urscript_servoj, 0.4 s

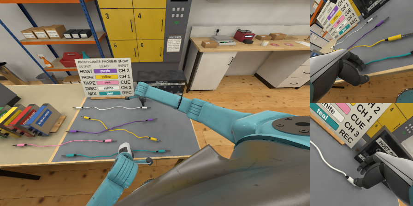R joints 48 22 -52 81 13 -83 68, 573 -193 912, -3 1 -100, 89 -45 -3, 24, tips 15 28 125, 24 66 126, 6 66 126. L joints 10 9 -62 119 -20 -98 58, 295 7 883, -6 0 -100, -100 0 6, 24, tips 15 -28 124, 24 -67 126, 7 -66 125. Torso joints 396. Base. Head -28 48. Camera 110 -37 1451, 59 -31 -75, -47 -88 0
servoj([0.8308, 0.3816, -0.9000, 1.4092, 0.2275, -1.4488, 1.1941]) # right
rq_move(192) # right
set_thumb([0.015, 0.028, 0.125]) # right
set_index([0.024, 0.066, 0.126]) # right
set_middle([0.006, 0.066, 0.126]) # right
servoj([0.1810, 0.1613, -1.0844, 2.0788, -0.3439, -1.7038, 1.0111]) # left
rq_move(192) # left
set_thumb([0.015, -0.028, 0.124]) # left
set_index([0.024, -0.067, 0.126]) # left
set_middle([0.007, -0.066, 0.125]) # left
set_torso([0.396])
set_base([0.000, 0.000, 0.0000])
set_head([-0.4882, 0.8440])

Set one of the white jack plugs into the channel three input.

servoj([0.7963, 0.3578, -0.9132, 1.3667, 0.1979, -1.4022, 1.2159]) # right
set_index([0.024, 0.066, 0.125]) # right
set_middle([0.006, 0.066, 0.125]) # right
rq_move(191) # left
set_thumb([0.015, -0.027, 0.124]) # left
set_index([0.024, -0.067, 0.125]) # left
set_base([0.000, 0.000, -0.0001])
